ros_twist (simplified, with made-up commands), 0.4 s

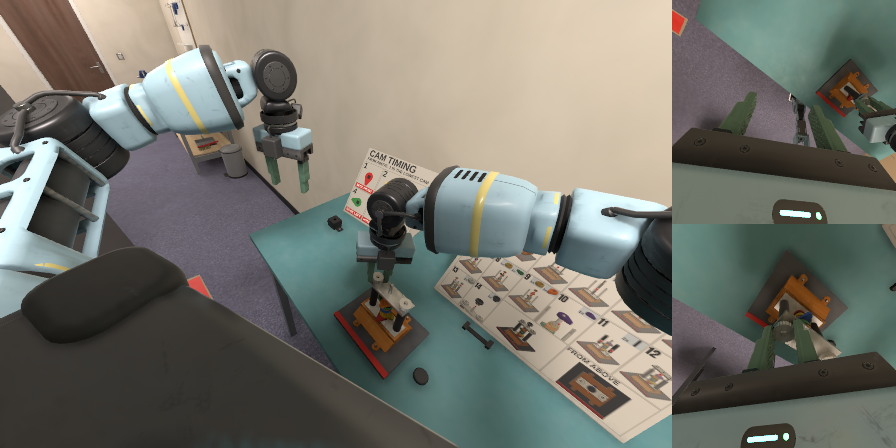R 424 99 164, -1 0 -100, 41 -91 -1, 26. L 448 343 335, 0 0 -100, 1 -100 0, 70. Base. Camera 94 39 597, 68 35 -65, 46 -89 0

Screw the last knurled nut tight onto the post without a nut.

right_twist: {linear: {x: -0.002, y: -0.001, z: -0.001}, angular: {x: -0.03, y: 0.01, z: -2.24}}
right_gripper: {position: 0.020}
left_twist: {linear: {x: 0.000, y: 0.000, z: 0.000}, angular: {x: 0.00, y: 0.00, z: 0.00}}
left_gripper: {position: 0.070}
cmd_vel: {linear: {x: 0.000, y: 0.000}, angular: {z: 0.000}}
